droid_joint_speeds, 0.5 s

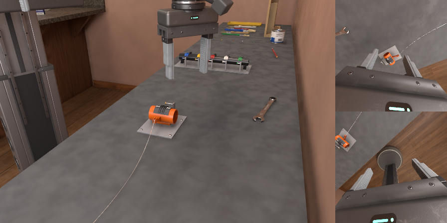R joints 113 19 -86 133 -83 23 -154, 369 -118 312, 0 0 -100, 0 -100 0, 110. L joints 102 17 -114 85 -71 14 140, 580 171 180, 0 0 -100, -29 -96 0, 70. Torso joints 816. Camera 954 -212 354, -67 59 -45, 66 75 -2

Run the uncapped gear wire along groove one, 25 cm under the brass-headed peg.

[0.00, 0.00, 0.00, 0.00, 0.00, 0.00, 0.00, 0.00, -0.24, -0.43, -0.12, -0.30, 0.21, -0.08, -0.39, 0.73, 0.002]
